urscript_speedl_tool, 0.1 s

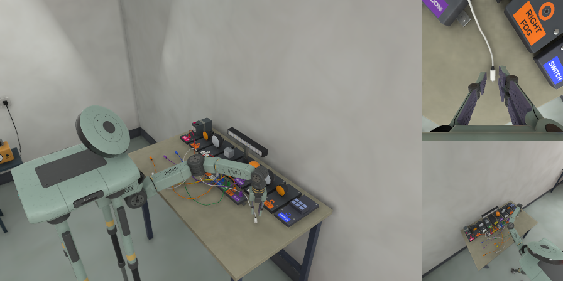R 220 1238 1214, 0 100 0, 100 0 -7, 24. Base. Camera 1301, -1 55 84, 100 1 0

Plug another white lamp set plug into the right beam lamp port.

speedl(in_tool([-0.001, 0.001, 0.021, 0.00, 0.00, 0.00]), a=5)
rq_move(203)
set_base([0.000, 0.000, 0.00])
